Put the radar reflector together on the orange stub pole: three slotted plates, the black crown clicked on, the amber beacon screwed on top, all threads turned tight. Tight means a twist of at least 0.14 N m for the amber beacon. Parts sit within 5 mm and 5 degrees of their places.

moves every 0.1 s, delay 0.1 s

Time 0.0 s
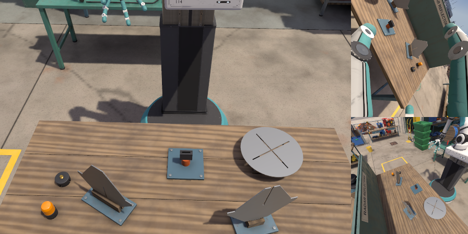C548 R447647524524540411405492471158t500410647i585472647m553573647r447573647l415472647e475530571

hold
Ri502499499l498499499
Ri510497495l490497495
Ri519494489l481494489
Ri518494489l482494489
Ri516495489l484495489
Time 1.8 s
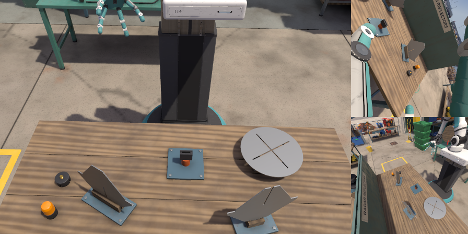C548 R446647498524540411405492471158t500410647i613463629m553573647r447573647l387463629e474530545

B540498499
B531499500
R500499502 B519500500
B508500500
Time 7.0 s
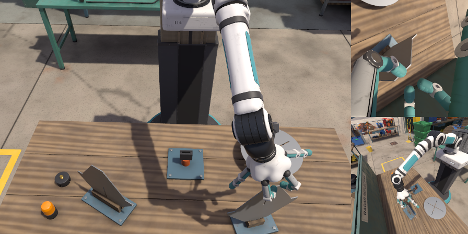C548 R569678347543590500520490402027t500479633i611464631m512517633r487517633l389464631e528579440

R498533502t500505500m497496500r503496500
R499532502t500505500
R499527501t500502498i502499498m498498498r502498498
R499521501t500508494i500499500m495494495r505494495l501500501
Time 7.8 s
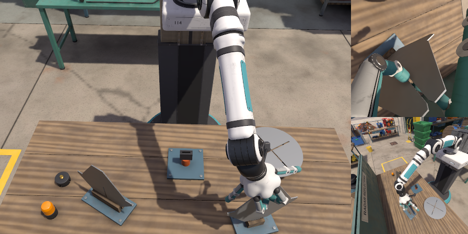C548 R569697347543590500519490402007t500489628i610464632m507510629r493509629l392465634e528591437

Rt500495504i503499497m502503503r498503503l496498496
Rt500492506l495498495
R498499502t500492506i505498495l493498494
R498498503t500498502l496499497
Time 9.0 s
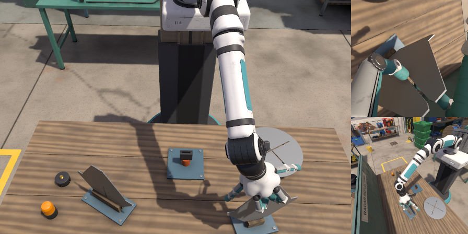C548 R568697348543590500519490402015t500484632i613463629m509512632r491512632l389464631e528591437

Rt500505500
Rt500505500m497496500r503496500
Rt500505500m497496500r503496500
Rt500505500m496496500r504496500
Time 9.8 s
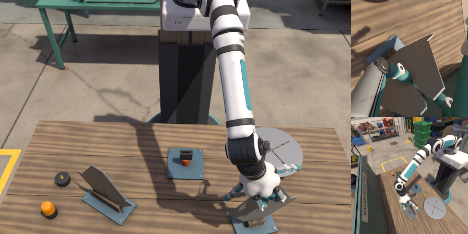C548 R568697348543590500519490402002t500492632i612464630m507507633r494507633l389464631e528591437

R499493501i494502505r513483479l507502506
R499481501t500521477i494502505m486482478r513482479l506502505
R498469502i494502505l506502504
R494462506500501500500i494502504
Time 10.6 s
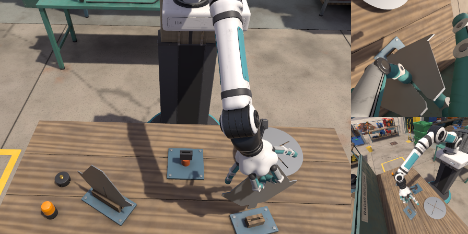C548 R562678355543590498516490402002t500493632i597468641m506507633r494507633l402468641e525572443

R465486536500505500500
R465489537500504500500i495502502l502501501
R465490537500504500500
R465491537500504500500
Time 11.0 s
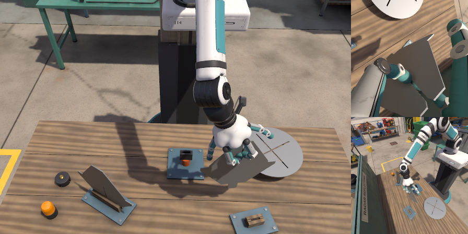C548 R547673370543590494509489401002t500493632i590471644m506507633r494507633l406470644e518555452

R465493537501504500500
R464494537501504500500l502500500
R464495536500505500500
R464496537500505501500l502501501
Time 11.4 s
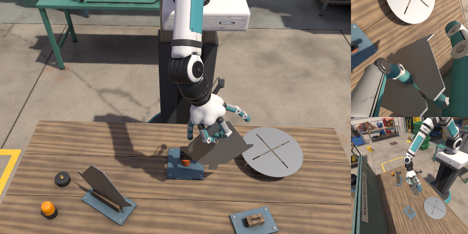C548 R532671385543590491502489401002t500493632i589471645m506507633r494507633l408470644e512544462

R465498537501504501500l502501501
R466502536500504500500
R469506532500504500500
R476508525500503500500
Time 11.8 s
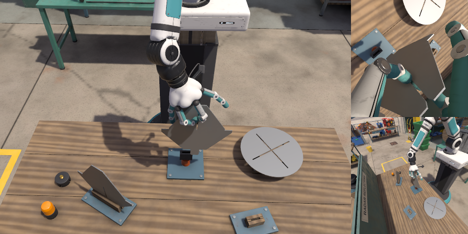C548 R517671401542590488495489401002t500493632i589471645m506507633r494507633l410471645e505537471

R484509517501502500500
R493505508
Rm487481477r512481480
R500498501
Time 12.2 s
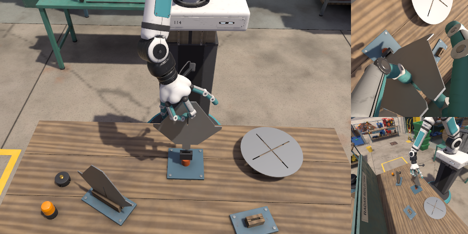C548 R512675406542590487492490401002t500493632i589471645m506507633r494507633l410471645e502536473

hold
R499499501
R499500500501499500500
R500502500502498500500
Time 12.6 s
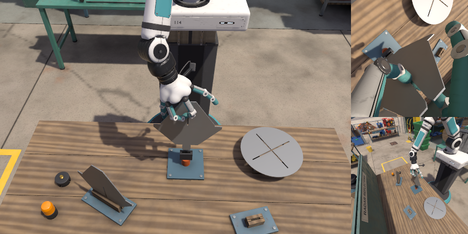C548 R512675406541590488492490401002t500493632i589471645m506507633r494507633l410471645e502536473

R500505500
R500507501
R499506501
R500506502
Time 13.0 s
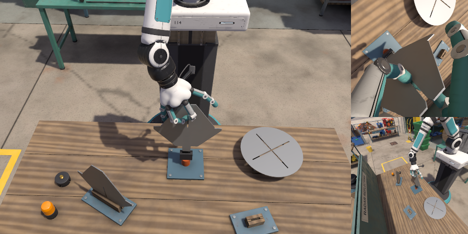C548 R512678406542590490494492401002t500493632i589471645m506507633r494507633l410471645e501538471

R500507501
R499510501
R499513501m488480476
R499514501
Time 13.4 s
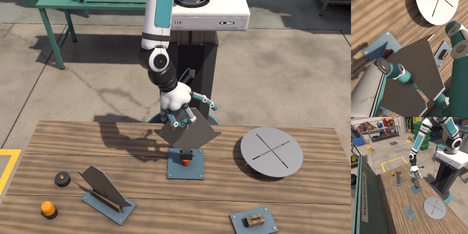C548 R512682406542590490494491401002t500493632i589471645m506507633r494507633l410471645e501540468

R500512501
R500508501
R499503501
R499500502
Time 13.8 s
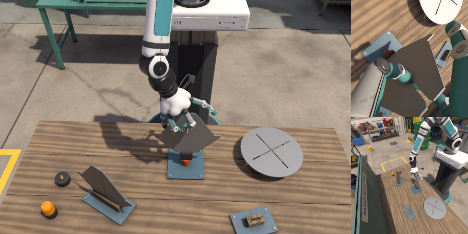C548 R512687406542590490494491401002t500492632i589471645m506507633r494507633l410471645e500543465

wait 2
R499499501
Rr511481480
hold
R500499501
hold
R499498501
hold
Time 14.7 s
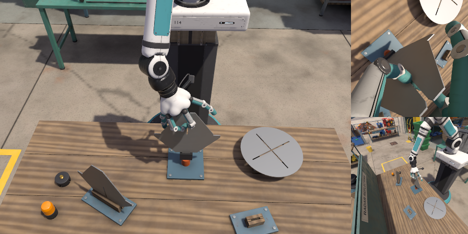C548 R512687406542590490494492401002t500492632i589471645m506507633r494507633l410471645e500543465

Rm489480476r510481480
Rm490480476r509481480
R500500501t500514487m494486486r505488489
Rt500503498m500497498r500498498
R500501502t500499500m502500500r498500500
Rm502501500r498501500
Rt500498500m502501500r498501500
Rm501501500r498501500
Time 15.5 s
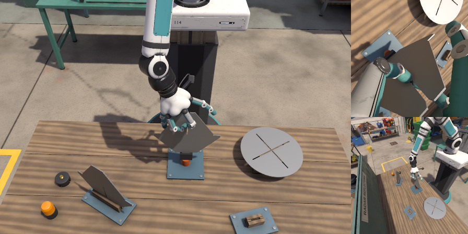C548 R512687406542590490494491401006t500491632i589471645m508508633r492508633l410471645e499543464

R500499501t500495500i503499499m502504500r497503500l497499499
Rt500492500i513496493m504506500r496506500l488496493
R500499501t500490500i516495491m505508500r496508500l485495491
Ri515495490l484495489
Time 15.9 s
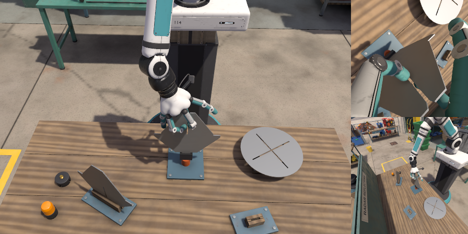C548 R512687406542590490494491401019t500483632i599468640m511514633r489513633l401468640e500543464

Ri512496491l488496491
Ri508497493m500501500l492497493
Ri506498495l495498496
Rm499500499
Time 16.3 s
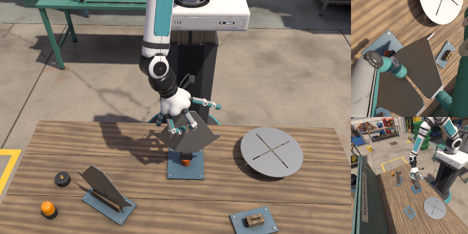C548 R512687406542590490494491401026t500479632i611464631m513517633r487517633l389464631e500543464

hold
hold
R500493501
R500480501
R499467501
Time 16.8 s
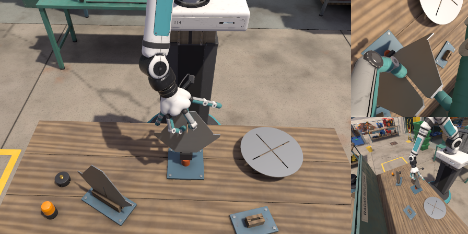C548 R512686406542590490494492401026t500479632i613463629m512517632r487517633l388463629e500543465

R498459500
R491459497500502500500
R476468489500505500500
R462479482500508500500
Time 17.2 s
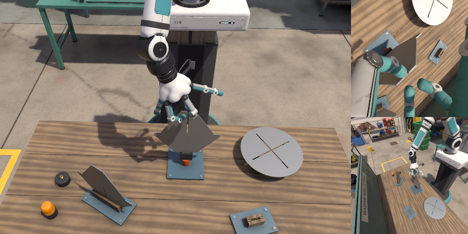C548 R511670406541590489493491401026t500479632i613463629m512517632r487517633l388463629e502535475

R455491478500509500500
R453498477500510500500
R453502478499510500500
R453503478499509500500
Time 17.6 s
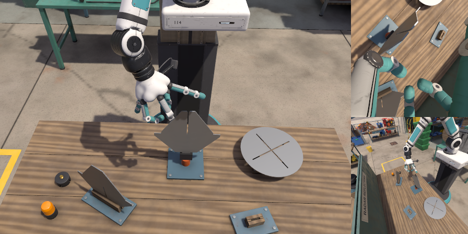C548 R490665395539590483478491403026t500479632i613463629m512517632r487517633l388463629e493539473

R453505478499509500500
R453506477499510500500
R454507478500510500500
R454508478500509501500
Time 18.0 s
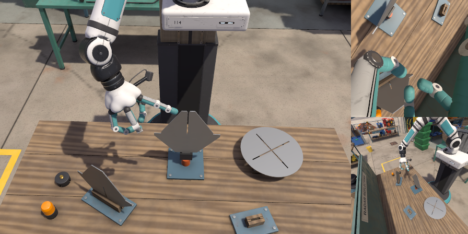C548 R472668386537590478466491406026t500479632i613463629m512517632r487517633l388463629e486545468

R455510478499509501500
R456512478499510501500
R456515479499510501500
R461516481499509501500
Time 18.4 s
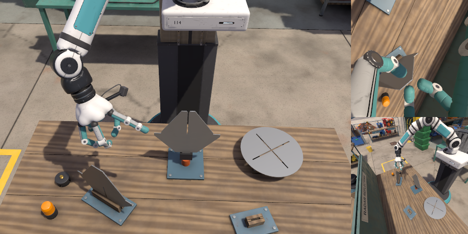C548 R452672376534590473454491412026t500479632i613463629m512517632r487517633l388463629e476556463

R471517487499507501500
R483514492499505500500
R493507497
R499501500
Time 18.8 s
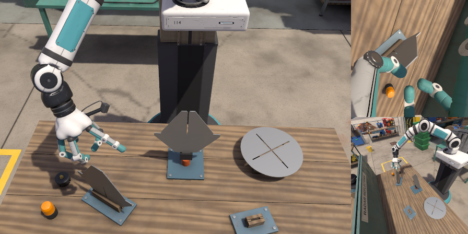C548 R438680369531590469444490418026t500479632i613463629m512517632r487517633l388463629e469568458

R501499501500500501500
hold
hold
hold
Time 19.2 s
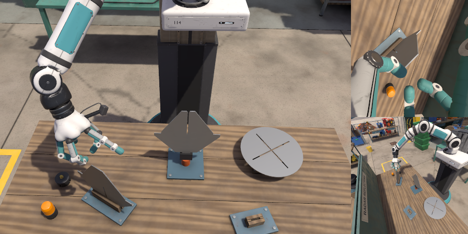C548 R438680369530590469444490418026t500479632i613463629m512517632r487517633l388463629e469568458

hold
R502498500
hold
R502499501
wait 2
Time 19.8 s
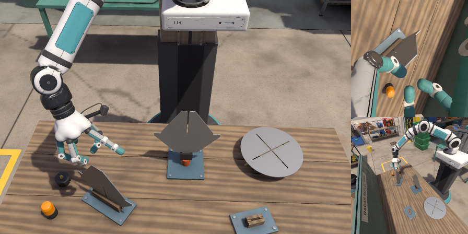C548 R439680369530590469444490418026t500479632i613463629m512517632r487517633l388463629e469568458

R500513500
R500528498t500501500m499499500r502498499
R501536499t500505500m497496500r504496499
R501536500
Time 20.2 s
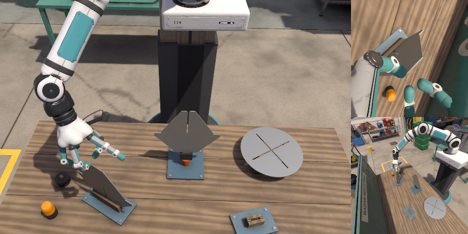C548 R439690368530590469444490418023t500481632i613463629m512516632r489516632l388463629e468575456

R501531501499500500500t500502499m499499499r501499499
R501525501t500507495i497501503m496494496r504494496l502501502
R500513502t500501500i500500499m500499500r500499500l500500499
Rt500504498i498501502m497496498r502496498l501501501
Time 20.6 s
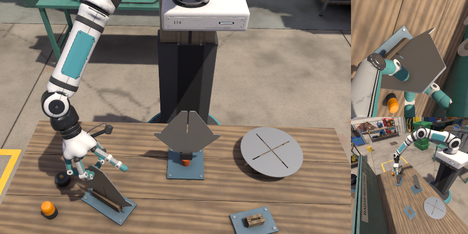C548 R439702368530590469444490418011t500487630i612464630m508511630r492511630l389464631e466582454

Rt500497503i501500499m501501502r499501502l498500498
Rt500498502i504499496
R501499500t500499502i503499497m500501502r500501502
Rt500504501m498497501r502497501
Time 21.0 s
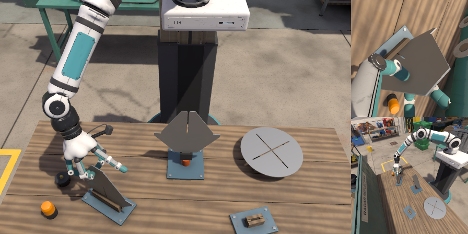C548 R439701368530590468444490418013t500485632i611464631m509512632r491512632l387464629e466582454

R501499501m497497500
Rt500505500m497496500r503496500
Rt500505500m497496500r503496500
Rt500505500m497496500r504496500
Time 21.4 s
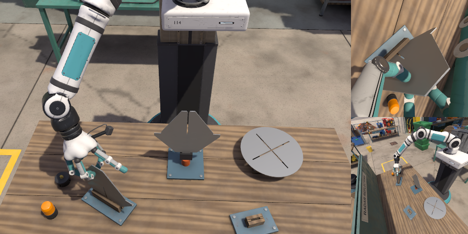C548 R439702368530590468444490418005t500490633i610464632m507509633r493508633l387464629e466582454

Rt500500499r502499500
Rt500508492i501499499m494493492r506493492l503501503
Rt500516483i498500501m489487484r511487484l505501504
Rt500522477i495501504m486483477r514483477l506502505
R501496501i494502505m486483479r514483479l506502505
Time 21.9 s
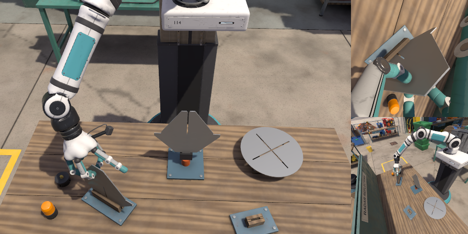C548 R439702368530590469444490418002t500492632i610464632m506507633r494507633l389464631e466582454

R501486501i494502505r513482479l506502505
R500474501t500521478i494502505m487482478l506502505
R500465501i494502504l506502504
R501460500500502500500l506502504
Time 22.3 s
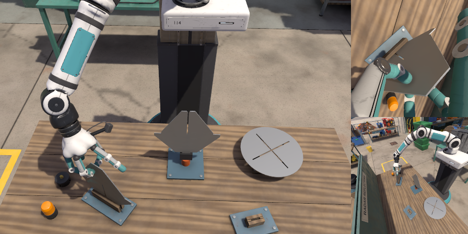C548 R439695368530590468444490418001t500493632i602466638m506507633r494507633l397467637e467576455

R504457496500505500500l507502504
R506454491500507500500i496502502l507502504
R508454487500508500500i495502503r513481478l507502504
R510455483500509500500i495502503l507502503
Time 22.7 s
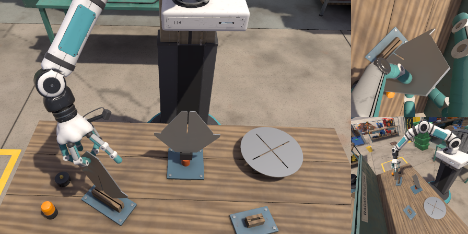C548 R440677365527590466438490422001t500493632i597469641m506507633r494507633l405469642e472565459

R512457481500509499500i495502503l505502503
R512458479500509499500
R512459479500509500500
R511461481500508500500
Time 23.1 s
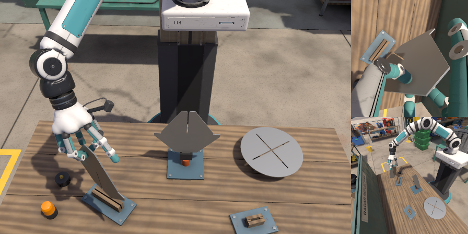C548 R445659356523590463428490432001t500493632i592470644m506507633r494507633l410471645e478559459

R509467485499506500500
R506476490499505500500
R504486495
R501494499
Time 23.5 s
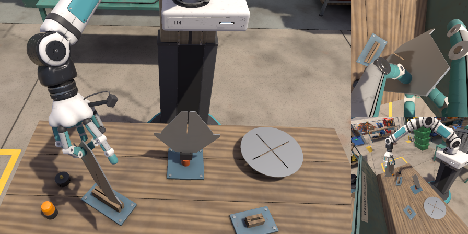C548 R448647349519590461422490439001t500493632i591471645m506507633r494507633l411471645e481556459

hold
hold
Rt500521479m488481479r512481478
hold
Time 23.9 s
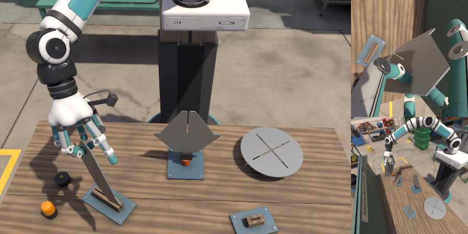C548 R448646349519590461422490439001t500493632i591471645m506507633r494507633l411471645e481557459

B498501500
B492503500
B482506500
B472509500
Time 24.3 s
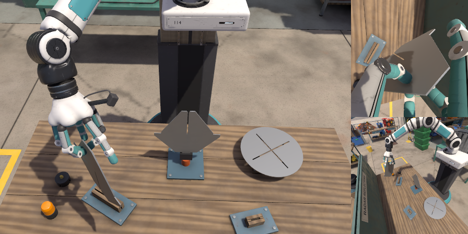C548 R448647350519590461422490438001t500493632i591471645m506507634r494507633l411471645e482556461

B463512500
B456514500
B450516500
B444518500
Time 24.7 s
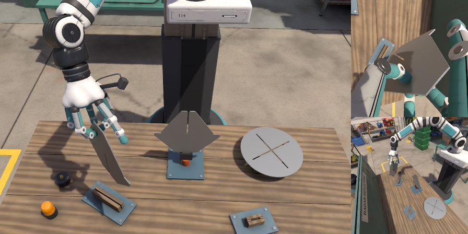C548 R454646368519590461422490439001t500493632i591471645m506507634r494507633l411471645e488556481

B440520500
B437521500
Rr512480477 B435522500
B435522501
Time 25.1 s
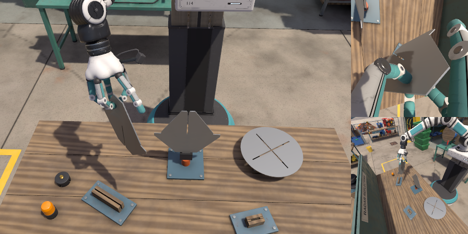C548 R462646395519590461422490438001t500493632i591471645m506507634r494507633l411471645e497556508

B436521501
B439520500
B443518500
B448517500
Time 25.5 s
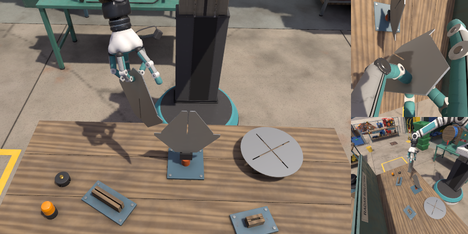C548 R472646422519590461422490438001t500493632i591471645m506507634r494507633l411471645e506557535

B454515500
B462513500
Rm489480478 B471510500
B480507500
